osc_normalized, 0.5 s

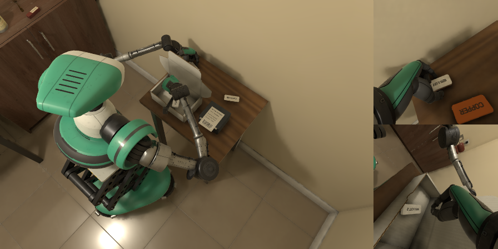R 429 -82 891, 43 1 -90, -1 100 1, 0, tips 15 40 124, 18 51 126, 7 44 68, -10 42 61, -21 40 55. L 656 -14 796, -10 -34 -93, -97 25 1, 26, tips 15 -18 125, 15 -76 125, 6 -43 74, -10 -40 66, -21 -39 60. Base. Camera -41 -565 1998, 30 26 -92, 64 -76 0

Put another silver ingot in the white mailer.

[0.000, 0.000, 0.000, 0.000, 0.000, 0.000, 1.00, 0.000, 0.000, 0.000, 0.000, 0.000, 0.000, 0.000, 0.000, 0.000, 0.000, 0.000, 0.000, 0.000, 0.000, 0.000, -0.003, 0.004, -0.006, 0.000, 0.000, 0.000, 0.66, -0.004, -0.048, 0.001, -0.006, 0.010, 0.001, 0.000, 0.000, 0.000, 0.000, 0.000, -0.007, -0.001, 0.001, -0.007, 0.000, 0.000, 0.000]
